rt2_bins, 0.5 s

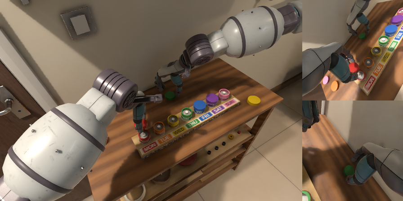R 760 0 45, 0 0 -100, 86 50 0, 62, tips 21 17 153, 30 99 155, 5 99 154. L 629 198 94, -15 7 -99, -89 42 16, 41, tips 21 -27 153, 31 -89 155, 5 -88 154. Camera 245 283 609, 65 -23 -73, -45 -89 -11

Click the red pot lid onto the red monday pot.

0 128 128 128 128 128 128 122 128 128 128 128 128 128 128 128 128 113 129 125 130 130 128 200 128 128 128 128 128 128 128 128 128
